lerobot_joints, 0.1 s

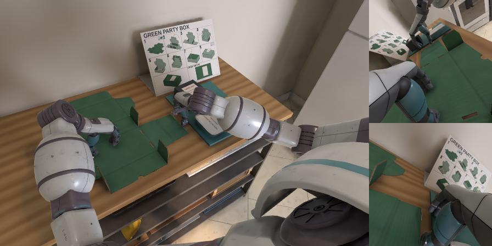R joints 38 21 -44 104 -5 -88 59, 692 -79 890, 13 -7 -99, 95 -28 15, 58, tips 22 18 154, 30 96 155, 6 96 154. L joints 42 33 -21 80 73 -85 -67, 700 273 883, 5 0 -100, -17 99 -1, 56, tips 20 -19 153, 29 -96 154, 6 -96 154. Torso joints 556. Base. Camera 64 425 1650, 54 -46 -71, -57 -82 9
{"right_j1.pos": 38.0, "right_j2.pos": 21.3, "right_j3.pos": -44.4, "right_j4.pos": 104.2, "right_j5.pos": -5.3, "right_j6.pos": -88.1, "right_j7.pos": 59.1, "right_grip.pos": 48, "right_thumb_x.pos": 21.7, "right_thumb_y.pos": 18.2, "right_thumb_z.pos": 153.8, "right_index_x.pos": 29.7, "right_index_y.pos": 96.5, "right_index_z.pos": 154.6, "right_middle_x.pos": 6.0, "right_middle_y.pos": 95.7, "right_middle_z.pos": 154.4, "left_j1.pos": 41.6, "left_j2.pos": 32.8, "left_j3.pos": -20.8, "left_j4.pos": 80.4, "left_j5.pos": 72.7, "left_j6.pos": -84.7, "left_j7.pos": -67.2, "left_grip.pos": 47, "left_thumb_x.pos": 20.4, "left_thumb_y.pos": -19.1, "left_thumb_z.pos": 152.9, "left_index_x.pos": 29.3, "left_index_y.pos": -95.8, "left_index_z.pos": 154.3, "left_middle_x.pos": 6.0, "left_middle_y.pos": -95.7, "left_middle_z.pos": 154.3, "t1.pos": 556.4, "forward.pos": 0.0, "left.pos": 0.0, "turn_left.pos": 0.0}

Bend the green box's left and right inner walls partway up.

{"right_j1.pos": 38.3, "right_j2.pos": 22.0, "right_j3.pos": -44.5, "right_j4.pos": 104.3, "right_j5.pos": -4.5, "right_j6.pos": -86.2, "right_j7.pos": 57.8, "right_grip.pos": 49, "right_thumb_x.pos": 20.7, "right_thumb_y.pos": 18.2, "right_thumb_z.pos": 153.8, "right_index_x.pos": 29.7, "right_index_y.pos": 96.3, "right_index_z.pos": 154.6, "right_middle_x.pos": 6.0, "right_middle_y.pos": 95.7, "right_middle_z.pos": 154.4, "left_j1.pos": 41.4, "left_j2.pos": 32.7, "left_j3.pos": -21.0, "left_j4.pos": 80.0, "left_j5.pos": 72.3, "left_j6.pos": -84.3, "left_j7.pos": -67.7, "left_grip.pos": 47, "left_thumb_x.pos": 23.1, "left_thumb_y.pos": -20.2, "left_thumb_z.pos": 152.9, "left_index_x.pos": 31.0, "left_index_y.pos": -96.8, "left_index_z.pos": 154.4, "left_middle_x.pos": 6.0, "left_middle_y.pos": -95.8, "left_middle_z.pos": 154.4, "t1.pos": 555.3, "forward.pos": 0.0, "left.pos": 0.0, "turn_left.pos": 0.0}
